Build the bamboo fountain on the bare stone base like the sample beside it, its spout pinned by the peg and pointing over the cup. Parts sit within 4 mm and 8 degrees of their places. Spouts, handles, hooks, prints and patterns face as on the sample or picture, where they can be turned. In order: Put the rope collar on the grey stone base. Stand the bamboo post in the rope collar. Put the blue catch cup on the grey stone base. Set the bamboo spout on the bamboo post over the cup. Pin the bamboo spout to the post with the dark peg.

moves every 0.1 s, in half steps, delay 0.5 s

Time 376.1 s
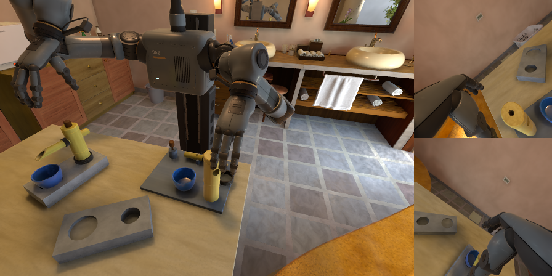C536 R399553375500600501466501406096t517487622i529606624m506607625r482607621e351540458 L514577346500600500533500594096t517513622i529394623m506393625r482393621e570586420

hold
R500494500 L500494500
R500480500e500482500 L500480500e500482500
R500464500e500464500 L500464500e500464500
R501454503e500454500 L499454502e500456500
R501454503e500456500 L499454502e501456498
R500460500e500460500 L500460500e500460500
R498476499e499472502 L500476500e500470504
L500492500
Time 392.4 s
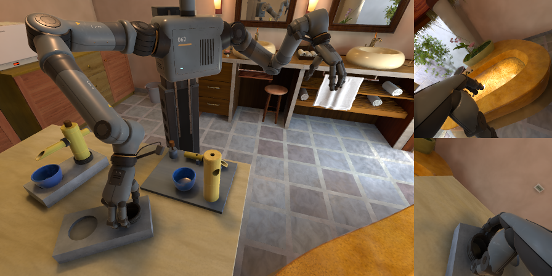C536 R447622333499600500484500401057t517510623i527582625m506583624r487542557e393522400 L612565438500600500449500586096t517513622i529394623m506393625r482393621e591574528

Rt500499500r500499506
Ri500501500r500500505
Rr500500504
hold
R500498500
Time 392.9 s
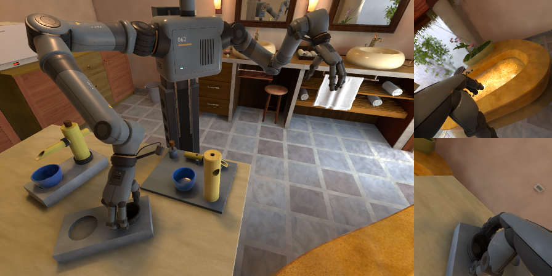C536 R447623333499600500484500401065t517506623i527587625m506588624r487542558e393522400 L611565438500600500449500586096t517513622i529394623m506393625r482393621e591574528

R500484500
R502464501
R518444501500494500500e494476510
R538432501500486500500e498474508
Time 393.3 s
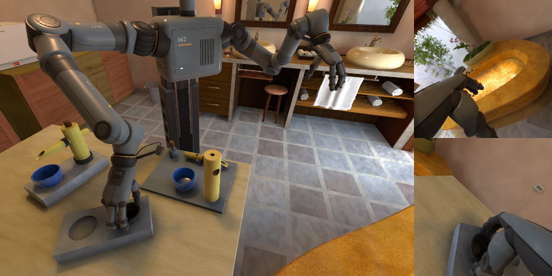C536 R447622333499600500484500401069t517504623i527589625m506589624r487541566e393522400 L611565438500600500449500586096t517513622i529394623m506393625r482393621e591574528

R562432501500476500500
R578440501500470500500t500503500i500497500m500498500
R589446503500466500500i500498500m500499500
R589450505500466500500t500508500i500496500m500497500r500500499
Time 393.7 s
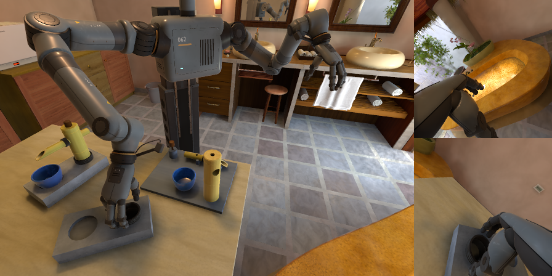C536 R447620333499600500484500401069t517504623i527589625m506589624r487541567e392521401 L611565438500600500449500586096t517513622i529394623m506393625r482393621e591574528

R590450513501466498500t500503500m500497500r500499500
R586448522501464498500t500505500i500497500r500500499
R584448535500464500500t500499500i500499500m500498500r500500501
R578450545500464500500
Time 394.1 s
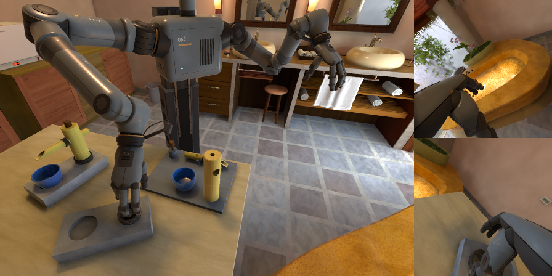C536 R460605333499600500500500400068t517504623i527589625m506589624r487541567e393517401 L611565438500600500449500586096t517513622i529394623m506393625r482393621e591574528

R573450554501464498500e514482496
R567454560501466498500
R564462560500468500500
R561472558500470500500
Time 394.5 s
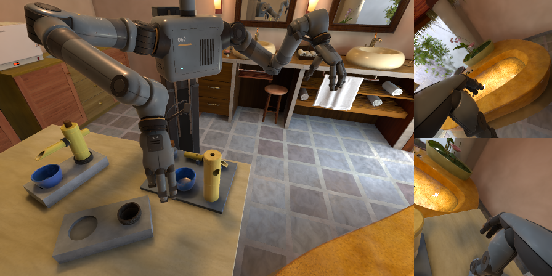C536 R479594336499600500526500403059t517510623i527585624m506586624r487540566e398516398 L612565438500600500449500586096t517513622i529394623m506393625r482393621e591574529

R543494541500478500500
R525514524501486498500
R508516509
R501506503
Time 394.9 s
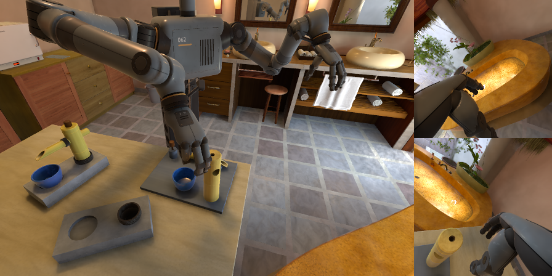C536 R495583346500600500550500413059t517509623i527585624m506585624r487540567e401513396 L611565438500600500449500586096t517513622i529394623m506393625r482393621e592574528

R500500500500500500500
hold
R500502500
R500514500
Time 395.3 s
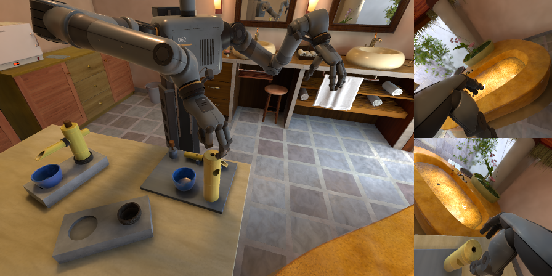C536 R504581355499600499563500423059t517509623i527585624m506585624r487540567e404513394 L612565438500600500449500586096t517513622i529394623m506393625r482393621e592574528

R500528500
R500538500
R500542500t500503500i500497500m500498500
R500538500i500498500m500499500r500500499
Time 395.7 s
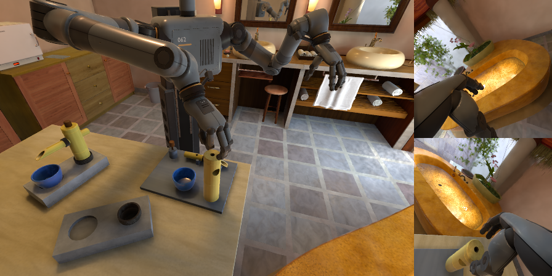C536 R505582356500600500565500424059t517509623i527585624m506585624r487540567e405513394 L611565438500600500449500586096t517513622i529394623m506393625r482393621e592574528

R500528500t501510500i500495500m500496500r500500498
R500516500t500501500i500499500m500499500r500500499
Rm500499500r500500501
Rr500500501
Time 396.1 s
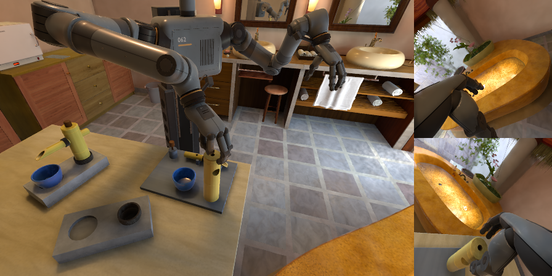C536 R505586356500600500565500424059t517509623i527585624m506585624r487540567e405515393 L611565438500600500449500586096t517513622i529394623m506393625r482393621e592574528

Rt500502500i500497500m500498500
Rt500505500i500495500m500495500
hold
Rt500504500i500495500m500495500
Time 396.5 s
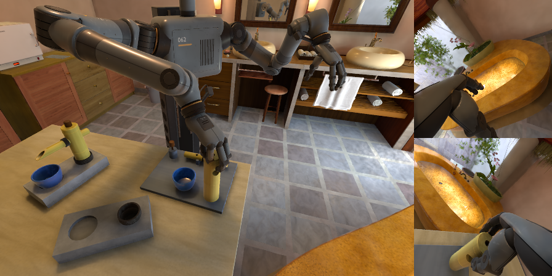C536 R505594356500600500565500424050t517515623i527581624m506582625r487540566e407517392 L612565438500600500449500586096t517513622i529394623m506393625r482393621e592574528

Rt500499500i500501500m500495500
Rt500504500i500498500m500498500
Rt501519497i499492499m500493498r500500498
Rt503533492i499484498m500487496r500500497
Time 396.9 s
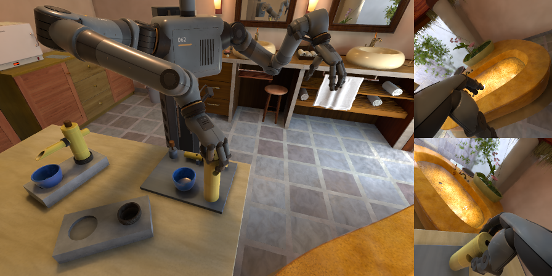C536 R505594356500600500565500424047t517515623i526578625m506579625r487540567e407517392 L612565438500600500449500586096t517513622i529394623m506393625r482393621e592574528

Rt503536489i499482496m500484494
Rt504536489i498480496m500481494r500500497
Rt504536489r500500497
hold
Rr500500497
R500498500
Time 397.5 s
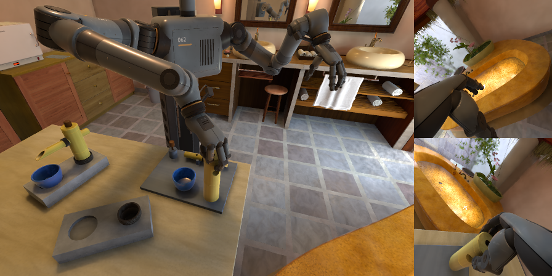C536 R505594356500600500565500424042t517518623i526577625m506577625r487540565e407517392 L611565438500600500449500586096t517513622i529394623m506393625r482393621e592574528

R500484500
R498466499r500501498
R491452492500510500500
R478448483502522501500
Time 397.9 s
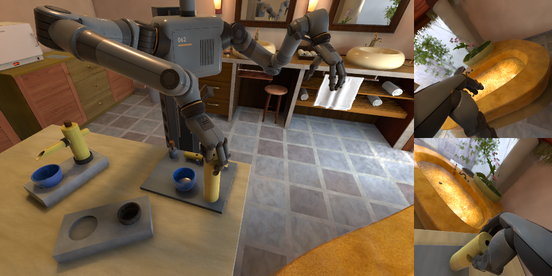C536 R505594356500600500565500424042t516518624i526576625m506576624r487540561e407517392 L611565438500600500449500586096t517513622i529394623m506393625r482393621e592574528

R469458473500530500500r500501498
R466474467500534500500
R464484466500536500500
R466486467500536500500e500486504
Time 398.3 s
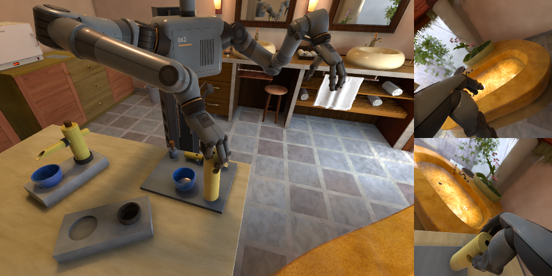C536 R505592356500600500564500424042t516518624i526576625m506576624r487540559e406516393 L612565438500600500449500586096t517513622i529394623m506393625r482393621e592574528

R465490468499536502500
R465490468499538502500
R464492470500538500500
R463492472500536500500
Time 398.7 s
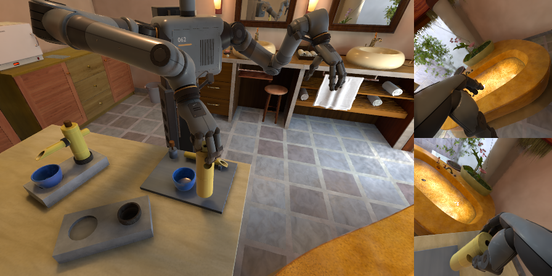C536 R499582351500600500548500412042t516518624i526576625m506576624r487542557e403513395 L611565438500600500449500586096t517513622i529394623m506393625r482393621e592574528

R461492475500536500500
R462492478499536502500
R461492480499536502500
R460492481500536500500
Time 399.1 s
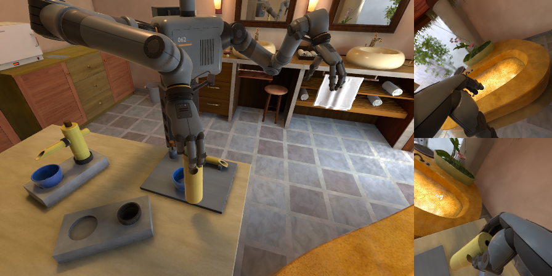C536 R492580343500600500522500402042t516518624i526576625m506576624r486542556e403511395 L612565438500600500449500586096t517513622i529394623m506393625r482393621e592574528

R458492485500536500500
R457492487500536500500
R456492488500536500500
R456492493500536500500
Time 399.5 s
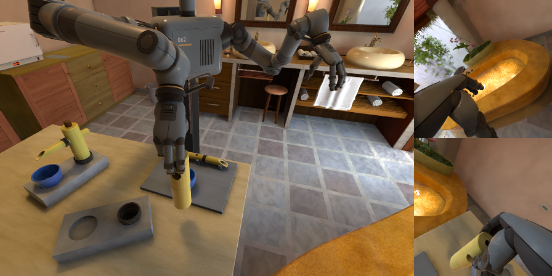C536 R484579338500600500498500400042t516518624i526576625m506576624r486542556e403511396 L611565438500600500449500586096t517513622i529394623m506393625r482393621e592574528

R454492496501536503500
R453492498501538503500
R453492498500538500500t505537488r500501500
R452494500500536500500
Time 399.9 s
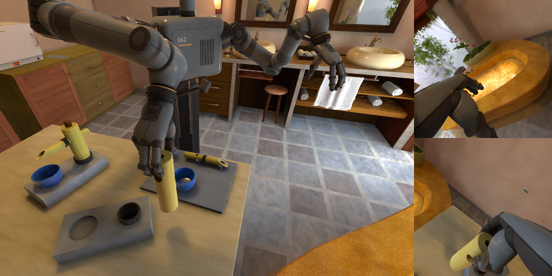C536 R474577334500600500468500405042t516518624i526576625m506576624r486542556e403511396 L611565438500600500449500586096t517513622i529394623m506393625r482393621e592574528

R452496500500536500500
R452498500500536500500
R453502501500534500500
R458508501502532501500
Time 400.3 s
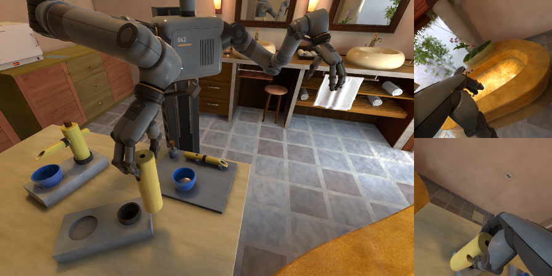C536 R464575333499600500443500418042t516518624i526576625m506576624r486542556e402510396 L612565438500600500449500586096t517513622i529394623m506393625r482393621e592574528

R468514500502524501500
R481520501499514502500
R491514499499506502500
hold
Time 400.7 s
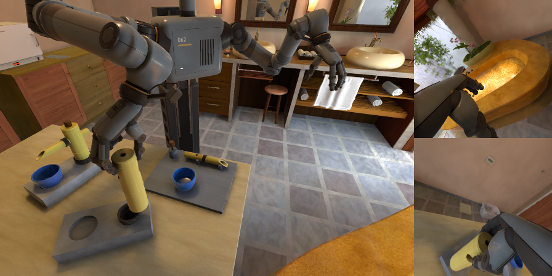C536 R454575333500600500423500437041t517518624i526576625m506576624r486543556e400511398 L611565438500600500449500586096t517513622i529394623m506393625r482393621e592574528

hold
R501498503500500500500
hold
R502506501498500499500e502494501
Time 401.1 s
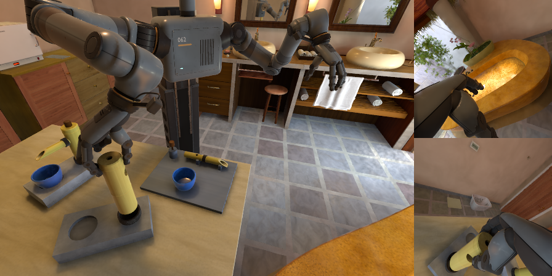C536 R447578333500600500412500452041t517518624i526576625m506576624r486543556e399512398 L611565438500600500449500586096t517513622i529394623m506393625r482393621e592574528

R503512499
R503516499498500499500
R502520501
R499522502
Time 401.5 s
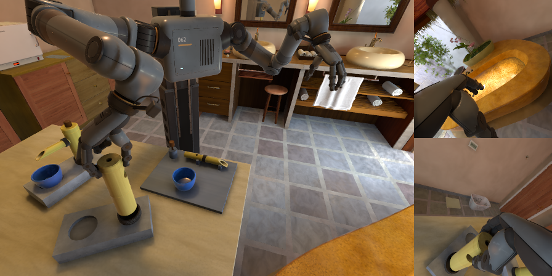C536 R447578333499600500412499452041t517518624i526576625m506576624r486543556e400512397 L611565438500600500449500586096t517513622i529394623m506393625r482393621e592574528

R500522500
R500522500
R500522500
R500524500
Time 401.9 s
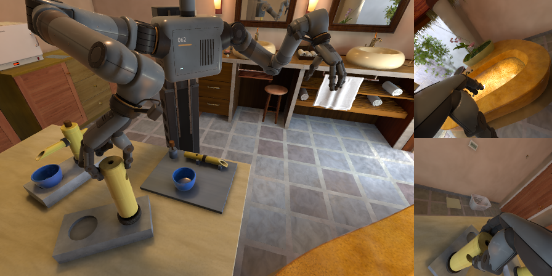C536 R447581333500600499412499452041t517518624i526576625m506576624r486543556e400512397 L612565438500600500449500586096t517513622i529394623m506393625r482393621e592574528

R502526501
R500526500
R499524502
R499514502
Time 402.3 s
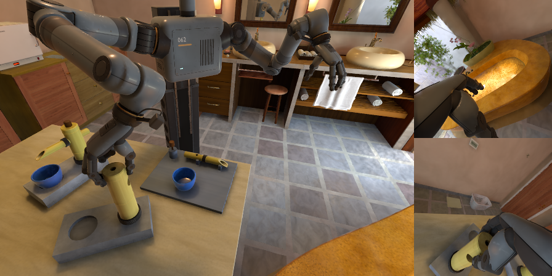C536 R447586333500600499412499452041t517518624i526576625m506576624r486543556e401513396 L611565438500600500449500586096t517513622i529394623m506393625r482393621e592574528

hold
hold
R500502500t504530492i499484497m500485496
R500504500t501512498i499494499m500494499
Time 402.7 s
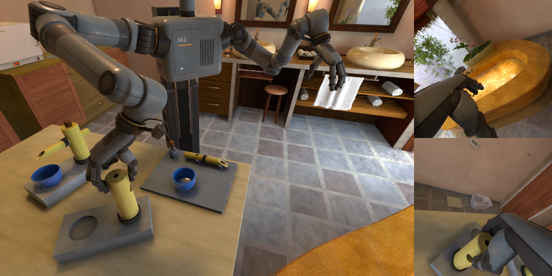C536 R447592333500600499412499452041t517518624i526576625m506576624r486543556e402515395 L611565438500600500449500586096t517513622i529394623m506393625r482393621e592574528

Rt500499500i500501500m500501500
Rt500499500i500501500
Rt500499500i500502500m500502500
Rt500499500i500502500m500502500
Rt500495500i500505500m500505500r500499501
